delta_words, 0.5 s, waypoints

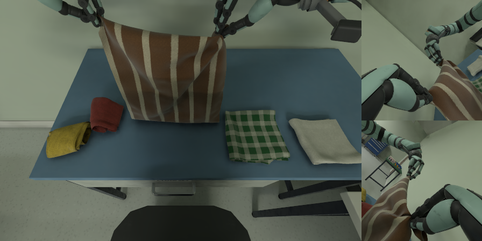R 72 165 290, -50 85 16, -81 -52 26, 0, tips 13 30 105, 18 41 105, 5 42 106. L -143 150 290, 50 85 15, -81 52 -25, 0, tips 11 -38 103, 17 -35 103, 3 -42 107. Base. Head 0 48. Camera 1299, 0 86 52, 100 0 0

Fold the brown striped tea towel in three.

R down 35 near 34 tipnear 1 ccw 3 tipright 3t504532483i498480489m499489494 L right 1 down 34 near 34 tipnear 1 cw 3 tipleft 3t506475486i498515491m502514492 B500500500 E500499
